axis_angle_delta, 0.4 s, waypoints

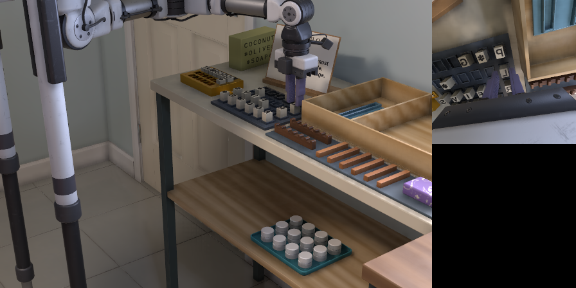R 711 -269 47, 0 -1 -100, -8 -100 1, 23. Base. Camera -502 -1459 690, 57 71 -41, 77 -63 -2

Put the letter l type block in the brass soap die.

position: 0.0 0.0 -0.6; gripper: 0.0
base: 0.0 0.0 0.0
